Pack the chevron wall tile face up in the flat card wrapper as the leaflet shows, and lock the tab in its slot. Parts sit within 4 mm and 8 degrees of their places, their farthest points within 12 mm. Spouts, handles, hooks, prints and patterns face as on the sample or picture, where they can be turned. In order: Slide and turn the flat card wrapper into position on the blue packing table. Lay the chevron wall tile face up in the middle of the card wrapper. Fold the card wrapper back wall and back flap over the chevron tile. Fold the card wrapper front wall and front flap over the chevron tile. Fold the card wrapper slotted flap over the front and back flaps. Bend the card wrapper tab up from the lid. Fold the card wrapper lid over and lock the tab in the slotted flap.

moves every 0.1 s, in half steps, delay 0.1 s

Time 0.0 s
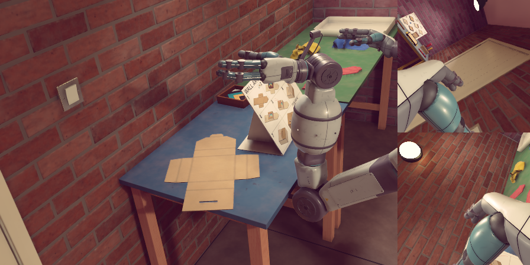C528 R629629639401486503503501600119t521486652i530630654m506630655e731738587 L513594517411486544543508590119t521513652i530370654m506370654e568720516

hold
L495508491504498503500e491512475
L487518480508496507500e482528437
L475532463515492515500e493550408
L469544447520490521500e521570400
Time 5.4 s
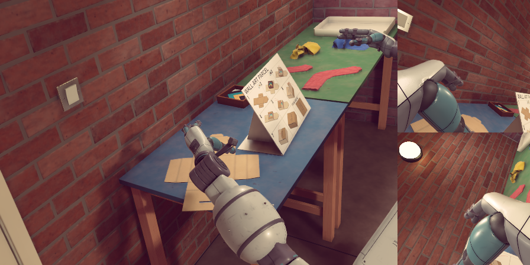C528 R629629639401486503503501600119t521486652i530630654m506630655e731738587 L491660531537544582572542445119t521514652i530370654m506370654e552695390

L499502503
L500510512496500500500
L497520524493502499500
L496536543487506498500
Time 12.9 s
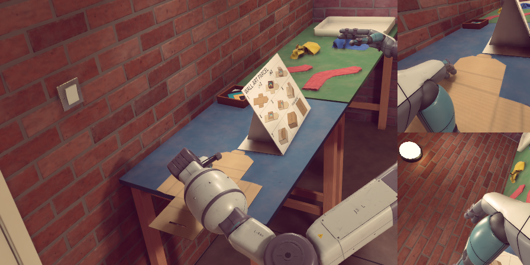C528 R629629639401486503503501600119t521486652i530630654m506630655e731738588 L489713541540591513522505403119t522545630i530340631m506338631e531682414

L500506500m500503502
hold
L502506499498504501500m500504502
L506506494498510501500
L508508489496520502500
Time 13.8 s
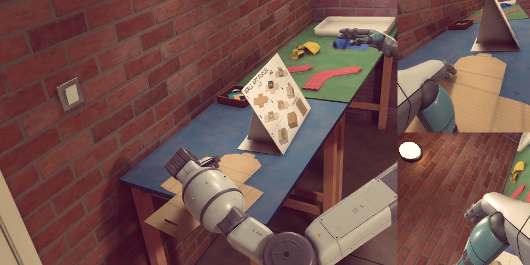C528 R629629639401486503503501600119t521486652i530630654m506630655e731738588 L491713538537593506503505400119t522545629i530340631m506339631e530683417

L519508489498540505500m500504503
L521508493498540505500
L524506494498540505500t498498501
L522506495498540505500e490500533
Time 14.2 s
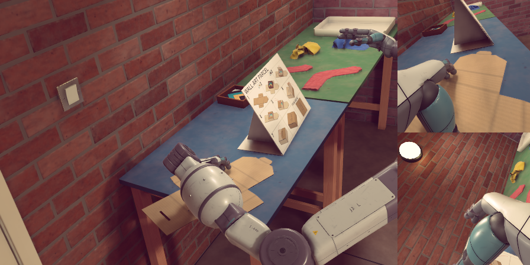C528 R629628639401486503503501600119t521486652i530630654m506630655e731738588 L495713535532595497475505403119t521545629i530340631m506339631e529685422

L520508496498540505500
L519506497498538505500
L517506498498532505500t500499501
L512498498497524504500
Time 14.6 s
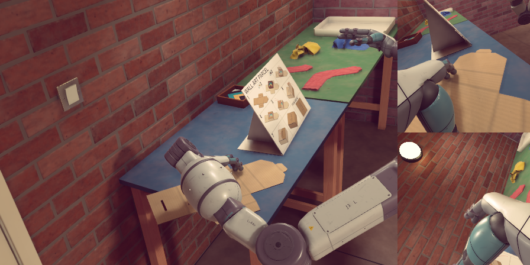C528 R629628639401486503503501600119t521486652i530630654m506630655e731738587 L499713534525596490450504413119t520545630i530340631m505340632e527685427

L508486498498514501500
L499470498499504503500t501500500m501503501
L487456493505492504500m500499499
L476450490509484509500m500497498
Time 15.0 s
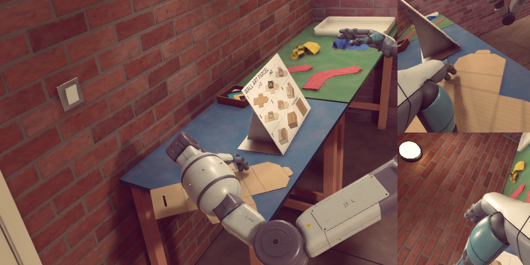C528 R629629639401486503503501600119t521486652i530630654m506630655e731738587 L500709534521597489442503419119t521544630i530340631m506343634e526683428

L469450485514478513500
L464450483518472515500m500498499
L461450483520470516500
L465454485519474515500
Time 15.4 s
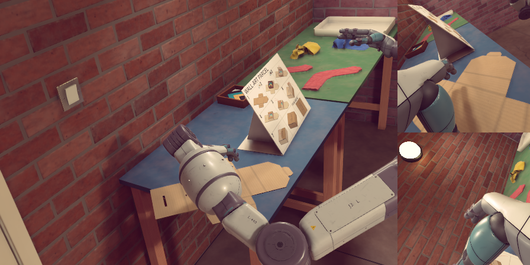C528 R629629639401486503503501600119t521486652i530630654m506630655e731738587 L494700531514599500454507411119t521544630i530340631m506340632e527679420

L473464488516480512500
L482476492511486508500e508474461
Le503484480
hold
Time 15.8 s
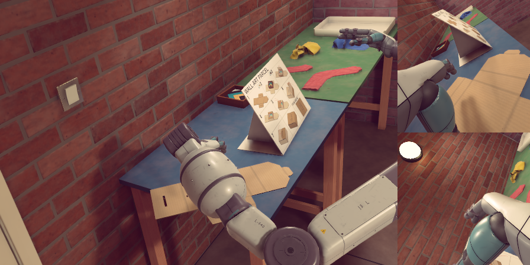C528 R629629639401486503503501600119t521486652i530630654m506630655e731738587 L487692529505599512468513406119t521544630i530340631m506340632e529672409

L499502503
L498500501
Li500501501
Lt500496505i500506507m500503503
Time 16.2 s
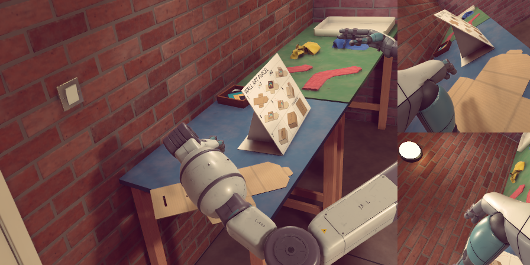C528 R629629639401486503503501600119t521486652i530630654m506630655e731738588 L487692529505599513468514406119t521544630i530340631m506340632e529672408

Lt501487513i500513514m500511511
Lt498477518i500525520m500522518
Lt499475516i500523515m500524517
Lt502482509i500515508m500514510
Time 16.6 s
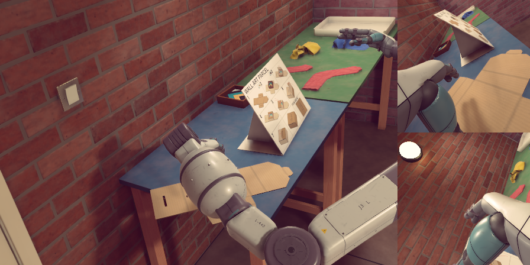C528 R629629639401486503503501600119t521486652i530630654m506630655e731738588 L487692529505599513468514406119t521532642i530351644m506350642e529672408

Lt502490504i500509504m500510506
hold
hold
B501501499
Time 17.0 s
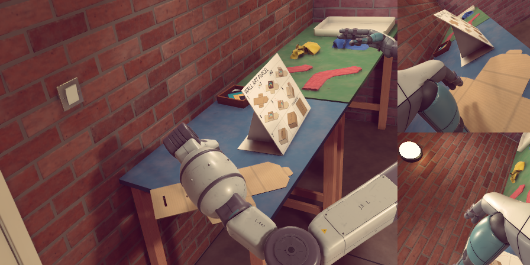C528 R629629639401486503503501600119t521486652i530630654m506630655e731738588 L487692529505599513468514406119t522514652i530370653m506368654e529672408

Lm500501500 B503504494
B506509486
B510515476
B514521468
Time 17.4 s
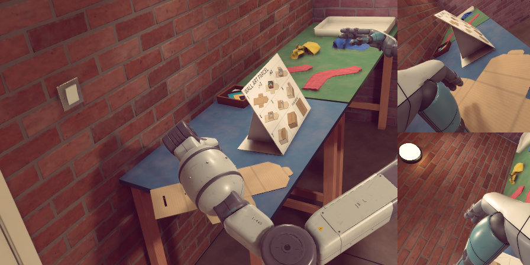C528 R631628640401486505505501600119t521486652i530630654m506630655e731738587 L486691533505599513467514407119t522513652i530370654m506370654e526672411

B518525462
B521529456
B524532451
B525534446
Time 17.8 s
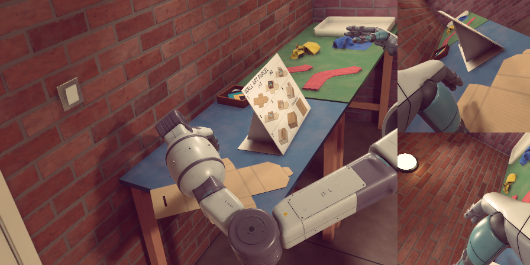C528 R637628646402486515516501599119t521486652i530630654m506630655e731738582 L482692555506599513457514411119t522513652i530370654m506370654e509672429

B526535444
B527535444
B527535445
B525534446
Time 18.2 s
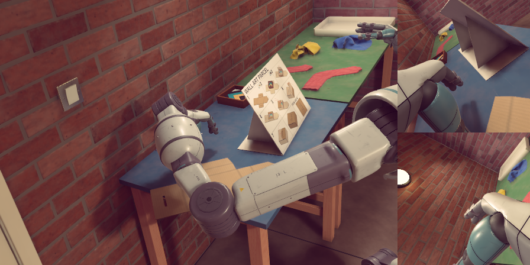C528 R648628653406486531531501595119t521486652i530630654m506630655e731738575 L480692588508599511443514419119t522513652i530370653m506370654e487672460

B523532449
B521529454
B519526460
B515522467
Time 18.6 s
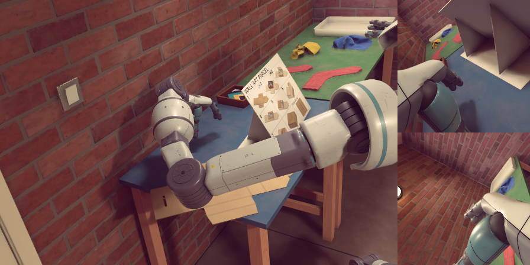C528 R659629659412486545545501589119t521486652i530630654m506630655e730738569 L484692620510599510431514428119t522513652i530370653m506370654e471672492

B512517475
B508511483
B504505491
hold
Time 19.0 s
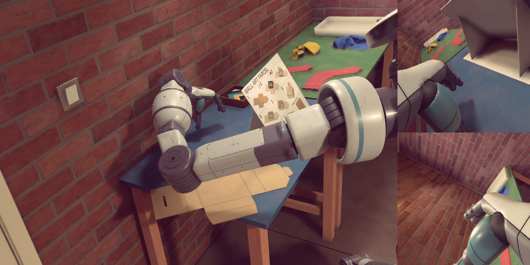C528 R665629661415486552552501585119t521486652i530630654m506630655e729738566 L487692636511599509426514434119t522513652i530370653m506370654e465672510

hold
hold
hold
hold
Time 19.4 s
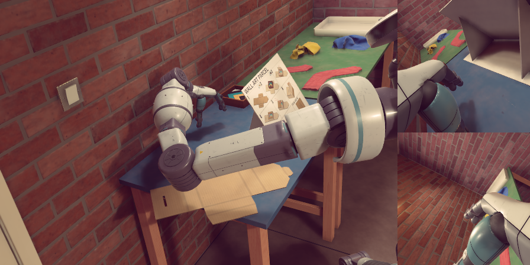C528 R666628661416486552552501585119t521486652i530630654m506630655e729738566 L488691637511599509426514435119t522513652i530370653m506370654e465672510

hold
hold
hold
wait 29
R497506501499498495500 L502500508t500495501i500504501m500501500
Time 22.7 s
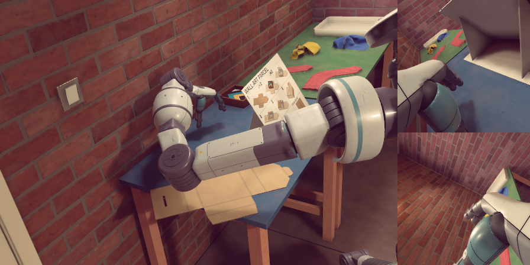C528 R666629661416486552552501585119t521486652i530630654m506630655e729738566 L488692637511599509426514435119t522513652i530370653m506370654e464672511

R493512503497496489500 L506500518500498500500t500490501i500507501m500504500
R489522507494492482500 L512498531503496499500t499488501i500509501m500508500
R482530510494488475500 L516500543504496500500t499488500i500510500m500510500
R479536511493484470500 L518498551504496500500t499489500i500510500m500511500
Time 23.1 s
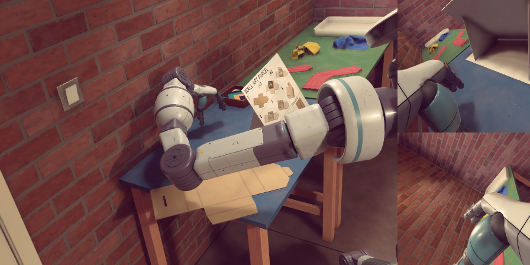C528 R664632662413496549549498587119t521486652i530630654m506630655e734736566 L489691641511599510427515433105t522503653i530379655m506376654e465674514

R478540510492484467500 L519500554504494500500t500489500i500510500m500511500
R478542510492484467500 L518498555504494500500t500489500i500510500m500511500
R477542511490484466500 L518498555504494500500t500489500i500511500m500511500
R477540511490484466500 L518498555505494499500t500489500i500511500m500511500
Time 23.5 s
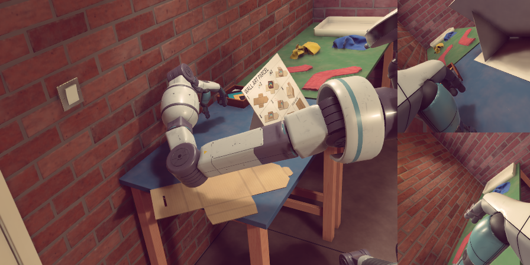C528 R659642663409519538538493592119t521486652i530630654m506630655e747726567 L493691653510599513429517431078t521489653i530392655m506389654e469679524

R477540511490484466500 L520498555505494499500t500489500i500511500m500511500
R475540510490484466500 L519500554504494500500t500491500i500511500m500511500
R474540512492484467500 L518498555504496500500t500492500i500511500m500511500
R472540511492484467500 L519498556504496500500t500493500i500505500m500511500
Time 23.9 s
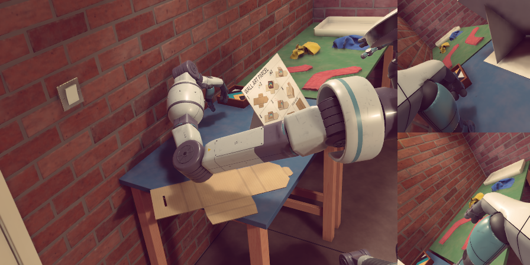C528 R654651665413542526525492597119t521486652i530630654m506630655e756715573 L497691665510598516432519429052t521477653i530406655m506403654e473683535

R474540512490484466500 L519498556505494499500t500499500i500505500m500505500
R474540512490484466500 L519498554507494500500t500498500m500505500
R472540511492484467500 L519498554506494501500t501500500m500501500e518502539
R472540511492484467500 L519498554504494500500t501490498i500507498m500504499e518500539
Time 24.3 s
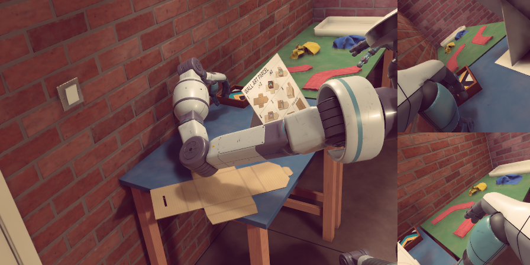C528 R648661667424564513511494599119t521486652i530630654m506630655e757706581 L501690677510597520435522427040t521473653i530413655m506412654e478685545

R472540511492484467500 L518498555504494500500t500499500i500501500m500501500
R472542511492484467500 L519500556505494499500t500496500i500503500m500502500
R470542510492484467500 L519498554505494499500t499503501i500497501m500499501
R471540508491486469500 L518498551504494500500
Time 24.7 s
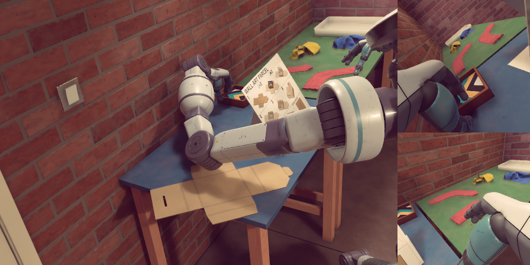C528 R643671669440580500499499600119t521486652i530630654m506630655e754699590 L506690689510597522438524425034t522469653i530416654m506414654e483685554

R473536509492488471500 L516498547506496501500
R481526507495490478500 L513500536504496500500t500501500
R488518504498494485500 L509498524
R495508501
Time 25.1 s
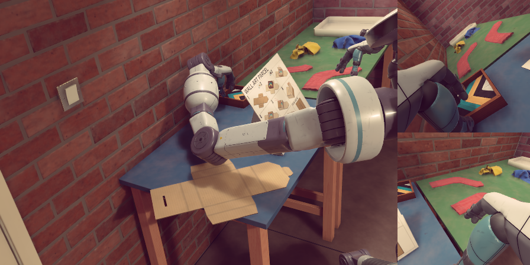C528 R639678670457590491490505599119t521486652i530630654m506630655e748693598 L509690698509596525441526424037t521470653i530414655m506413655e487686562

hold
hold
R500500500500498500500
hold
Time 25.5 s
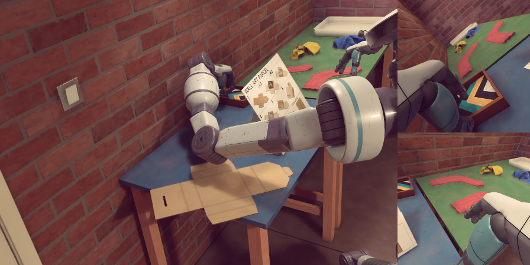C528 R639679670458591491490505599119t521486652i530630654m506630655e747693600 L509690698509596526441526424037t521471653i530414655m506413655e488685563

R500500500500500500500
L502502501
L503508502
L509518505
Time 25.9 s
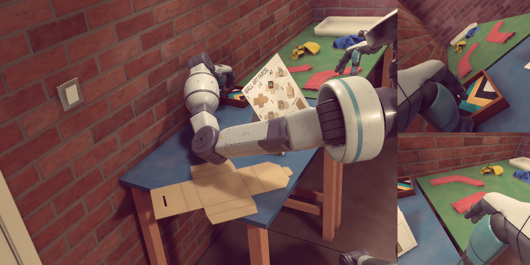C528 R639679670459591491490505599119t521486652i530630654m506630655e747693600 L509690698509596526441526424037t521471653i530414655m506413655e488686563

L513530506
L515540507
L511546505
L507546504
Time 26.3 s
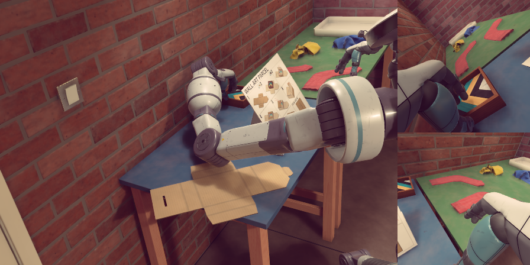C528 R639679670459591491490505599119t521486652i530630654m506630655e747693600 L512697700509596525441526424037t521471653i530414655m506413655e489688563

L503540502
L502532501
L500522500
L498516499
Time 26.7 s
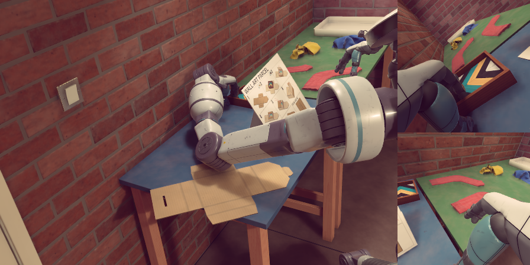C528 R639679670458591491490505599119t521486652i530630654m506630655e747693600 L512705700509596526441526424037t521471653i530413655m506413655e491692562

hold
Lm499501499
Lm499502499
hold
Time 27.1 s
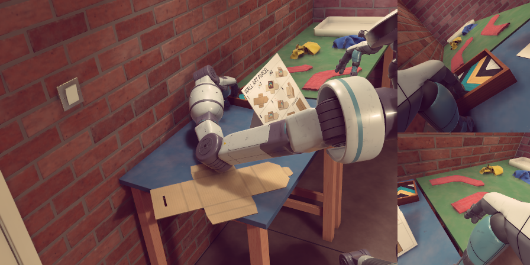C528 R639679670458591491490505599119t521486652i530630654m506630655e747693599 L513705700509596526441526424038t521471653i530413655m506411655e491693561

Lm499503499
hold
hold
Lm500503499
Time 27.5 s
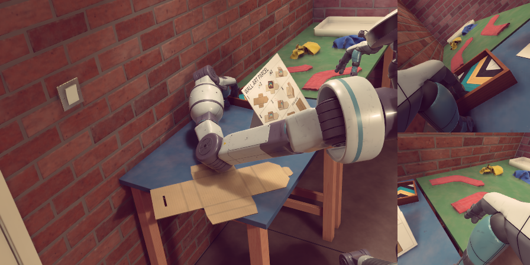C528 R639679670458591491490505599119t521486652i530630654m506630655e747693600 L512705700509596526441526424037t521471653i529413655m505412654e491693561

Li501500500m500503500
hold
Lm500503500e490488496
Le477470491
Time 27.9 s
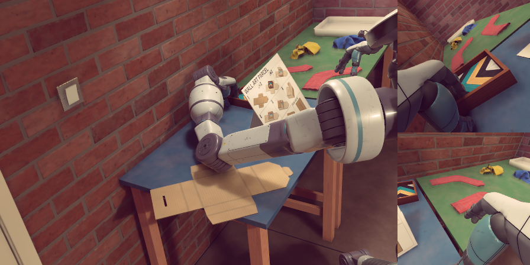C528 R639679670458591491490505599119t521486652i530630654m506630655e747693600 L512705700509596526441526424036t521471653i530414654m506414654e491693561

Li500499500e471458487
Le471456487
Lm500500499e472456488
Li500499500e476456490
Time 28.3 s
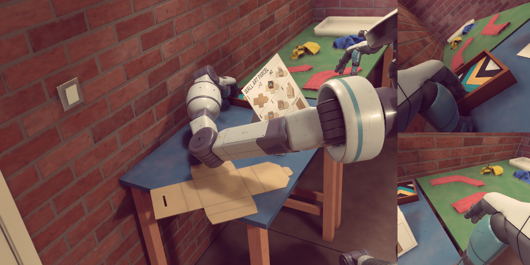C528 R639679670458591491490505599119t521486652i530630654m506630655e747693599 L512705700509596526441526424036t521471653i530414654m506415654e486685559

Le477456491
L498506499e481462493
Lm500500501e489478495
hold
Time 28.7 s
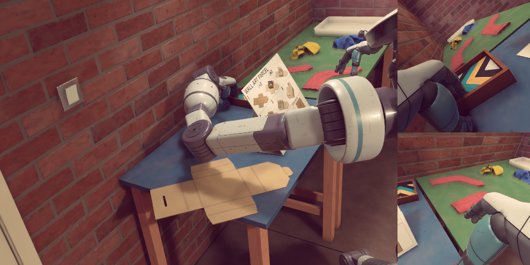C528 R639679670458591491490505599119t521486652i530630654m506630655e747693599 L512705700509596526441526424037t521471653i530412654m506414654e481677557

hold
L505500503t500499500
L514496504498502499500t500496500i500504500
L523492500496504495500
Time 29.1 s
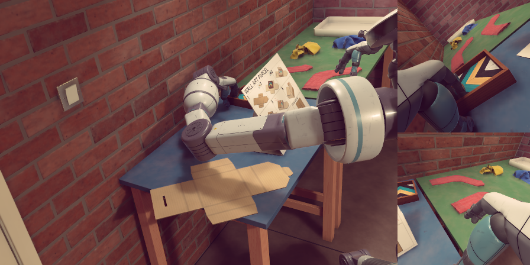C528 R639679670459591491490505599119t521486652i530630654m506630655e747693599 L513705700509596526441526424036t521470653i530413654m506414655e480676557

L530490493494504494500t500496500i500504500m500499500
L534494483494504494500t500497500i500504500
L535498477496504495500t500497500i500504500
L528500477496504495500t500497500i500504500
